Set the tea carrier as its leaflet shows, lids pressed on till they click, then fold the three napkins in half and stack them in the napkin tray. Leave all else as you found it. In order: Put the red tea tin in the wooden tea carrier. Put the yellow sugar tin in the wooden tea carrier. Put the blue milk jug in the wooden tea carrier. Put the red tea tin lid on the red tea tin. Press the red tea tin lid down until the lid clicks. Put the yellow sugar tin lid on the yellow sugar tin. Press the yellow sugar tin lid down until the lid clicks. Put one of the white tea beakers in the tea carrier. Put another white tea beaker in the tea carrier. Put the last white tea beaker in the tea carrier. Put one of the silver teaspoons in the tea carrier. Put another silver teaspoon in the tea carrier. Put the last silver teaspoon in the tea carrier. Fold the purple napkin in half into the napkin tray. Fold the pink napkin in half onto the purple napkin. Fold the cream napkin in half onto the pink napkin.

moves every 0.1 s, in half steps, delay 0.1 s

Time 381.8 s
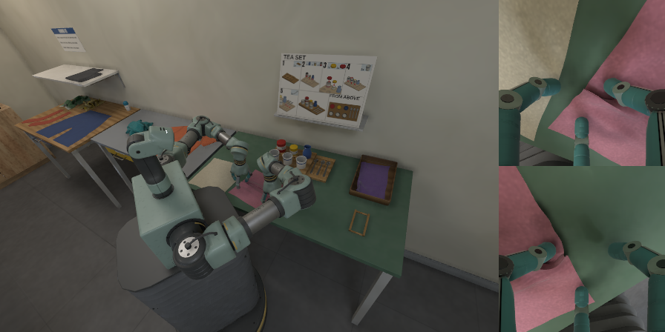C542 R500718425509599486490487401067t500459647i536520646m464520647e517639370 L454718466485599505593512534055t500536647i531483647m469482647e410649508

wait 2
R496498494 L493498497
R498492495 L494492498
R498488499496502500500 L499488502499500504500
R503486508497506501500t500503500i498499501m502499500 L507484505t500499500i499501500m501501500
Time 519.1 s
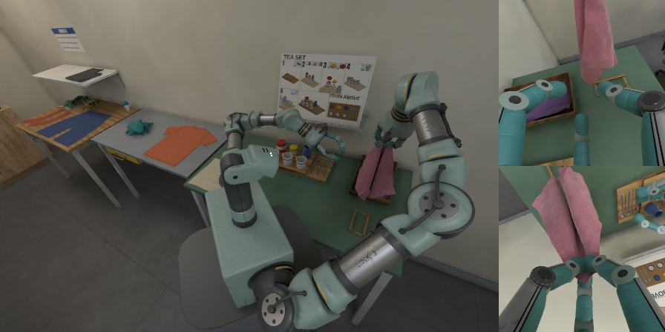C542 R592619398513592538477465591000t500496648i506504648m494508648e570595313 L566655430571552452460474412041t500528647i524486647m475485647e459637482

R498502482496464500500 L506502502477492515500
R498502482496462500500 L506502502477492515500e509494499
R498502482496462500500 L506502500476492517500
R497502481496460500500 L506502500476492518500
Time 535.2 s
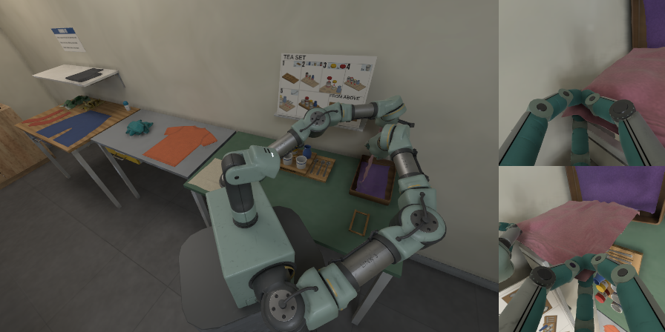C542 R605654432520572566414545477000t500496648i508503648m496508648e578629326 L632653476535568564491571430000t500505648i506497648m493493649e540614431

R499504513 L497506514507504503500
L497502507
hold
L494498498502500501500
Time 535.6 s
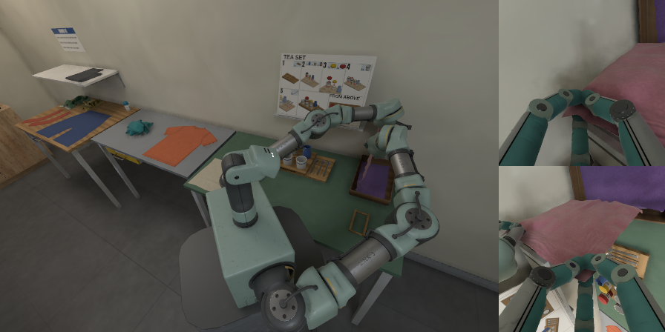C542 R605655436520571568414545477000t500496648i508503648m496508648e577631329 L632654480535566567487574434000t500505648i506497648m493493649e541616431

R498498495
hold
hold
hold
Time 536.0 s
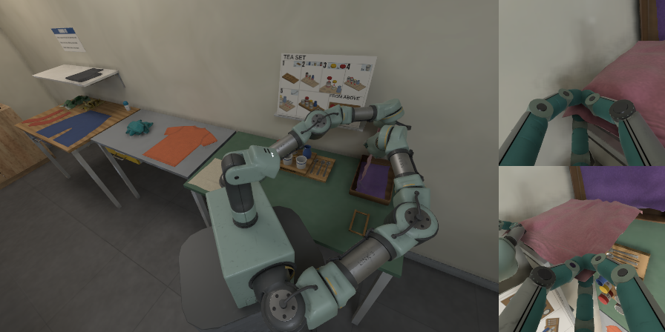C542 R605655436520571568414546478000t500496648i508503648m496508648e577631329 L632654480534565567487574434000t500505648i506497648m493493649e541617431

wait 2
R495498491 L494498493501500503500
R492500486 L491500490502502505500
R489502483 L487502484505502509500e508514497
R486504480 L485504483505504510500e507512498
R485506479 L484506481506504513500e511512494
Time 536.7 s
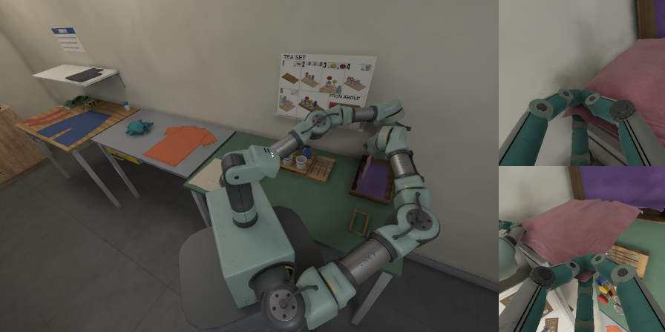C542 R605656435520571568414546478000t500496648i508503648m496508648e578631328 L631655479533565568484575436000t500505648i506497648m493493649e541616431

R485510479 L486510482506504513500e511512489
R487514478 L486512480506502513500e511516487
R488518480 L488518480504502512500e511520489
R492520482 L492522482501502509500
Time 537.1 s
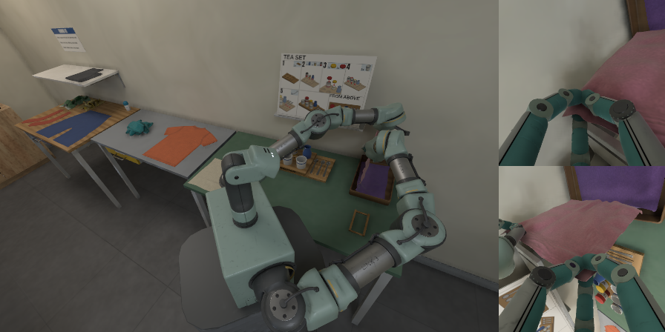C542 R603658432520571568414546478000t500496648i508503648m496508648e580632325 L630657477529566570478576438000t500506648i506497648m493493649e541617431

R498524484499500502500 L495524485
R501526486 L499526487499502504500
R503526486497500501500 L503526488
R506526485 L504526489497500501500
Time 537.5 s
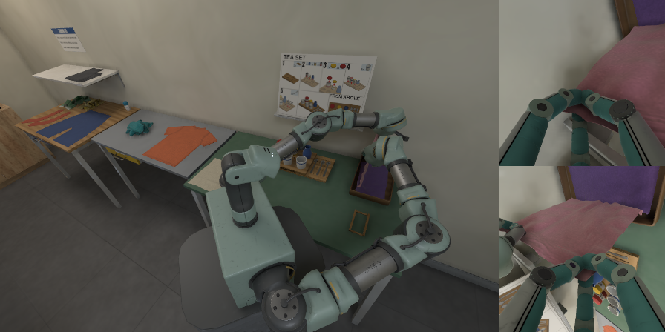C542 R602662430519571568414545478000t500496648i508503648m496508648e581635322 L629661474527567570474575439000t500506648i506497648m493493649e542618431

R508526486496500500500 L506526490497500497500
R511524487494498500500 L508522490495498491500
R513522488494498498500 L509522488491496486500
R513520488493498497500 L510520491487494478500
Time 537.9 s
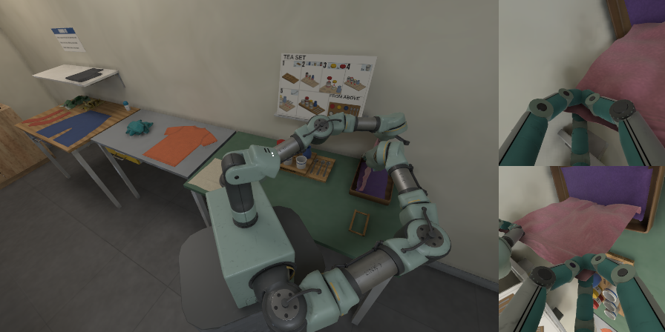C542 R604667429519572567414545477000t500496648i508503648m496508648e581638321 L631666473528567568474574438000t500506648i506497648m493493649e543622430

R516518487491500494500 L512520492485492473500
R516516487491500494500 L512516492484490470500
R518516488491500494500 L513516490482490469500
R518516488491500494500 L514516491482492469500
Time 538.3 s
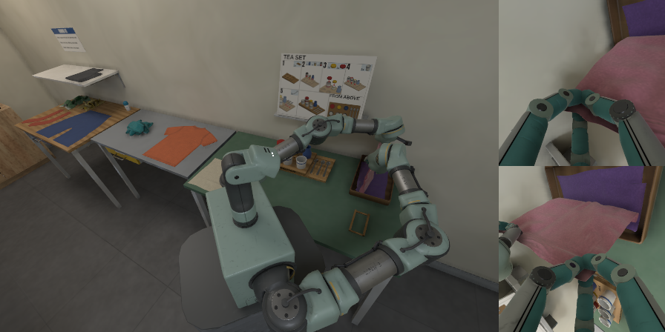C542 R607671427521574564415546474000t500496648i508503648m496508648e581638322 L634670471534568564487571431000t500505648i506497648m493493649e542624433

R518518488491498494500 L514518491484492470500
R518518488491498494500 L514518491483494472500
R518518488491500494500 L514518491484494474500
R518518488491500494500 L516518491484494474500
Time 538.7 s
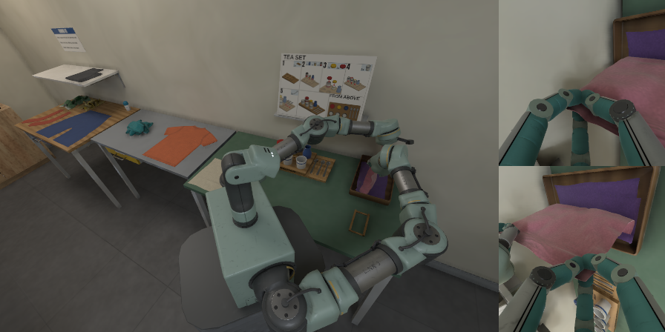C542 R610674426522576561417547471000t500496648i508503648m496508648e581638322 L637673470543568560502565424000t500505648i506497648m493493649e541626437

R520516488491500494500 L516518491484494474500
R520516488491500496500 L516518493484494474500
R519516490491500496500 L516516491486494475500
R519516490491500496500 L516518491486496475500
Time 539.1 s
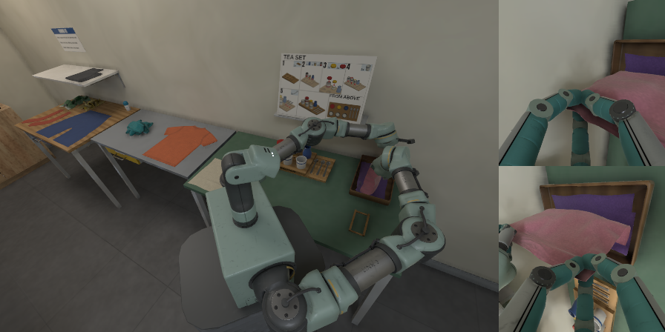C542 R614677425525579557418548469000t500496648i508503648m496508648e581639324 L640677469551566555514557419000t500505648i506497648m493493649e540629440

R519516490491500494500 L518518492488496476500
R520516488491500494500 L517518494487496478500
R519518490491500494500 L518518492487496478500
R519518490491500494500 L517518494488496480500
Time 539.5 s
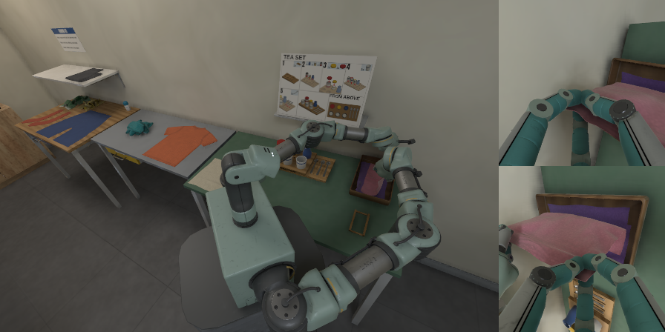C542 R618681424527581553419549467000t500496648i508503648m496508648e580639326 L644681468558563551523548415000t500505648i506497648m493493649e539634441

R519518490491500494500 L516518493490498481500
R519518490493500495500 L516518493490498481500
R517518489493500495500 L516518493492498482500
R514518491493500495500 L516518493491498484500
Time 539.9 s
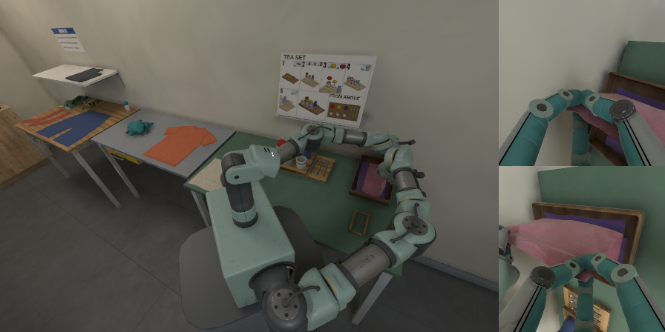C542 R622684423529582549421549464000t500496648i508503648m496508648e579640328 L648684467564559548530539413000t500505648i506497648m493493649e539638442

R514516492493500495500 L514516492492498486500
R512514492493500495500 L511514494494498489500
R511512494 L510510495495498490500
R509510493495500496500 L509510495497498492500
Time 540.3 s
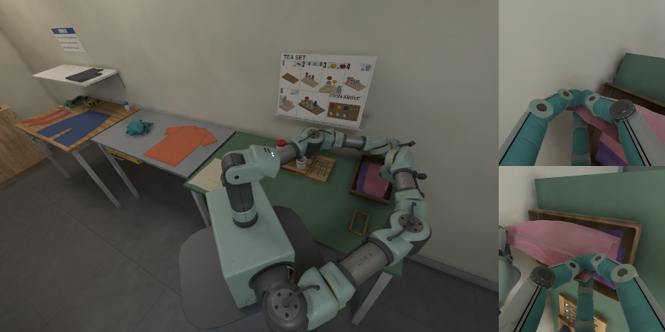C542 R625688422531583546422550462000t500496648i508503648m496508648e578641330 L651687466569556546534531411000t500505648i506497648m492494649e540642441

R507508492 L506508496497498492500
hold
hold
hold
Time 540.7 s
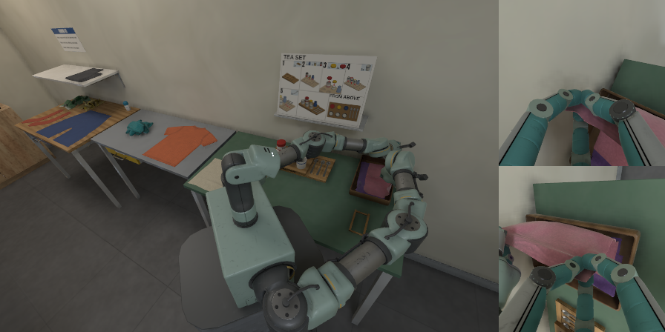C542 R627690422533583544423551461000t500496648i508503648m496508648e577642331 L653689466571554546536528411000t500505648i506497648m492494649e541645440

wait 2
R495502496498500499500 L496500500
R494506498496500499500 L496504500502502501500
R494510500497500497500 L495510502
R493512502495500496500 L492512503501504503500
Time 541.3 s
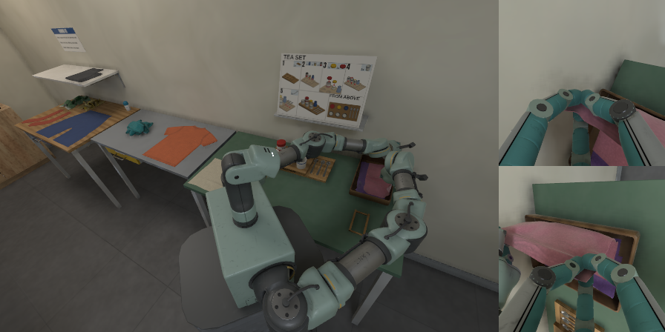C542 R627690422533584544423551461000t500496648i508503648m496508648e577642332 L653690466571554546536528411000t500505648i506497648m492494649e541646440

R493514502495502496500 L491512505501504503500
R490514503493502495500 L489512506503504503500
R488516504491500494500 L486514508502504505500
R483516506491500494500 L484516509504506506500
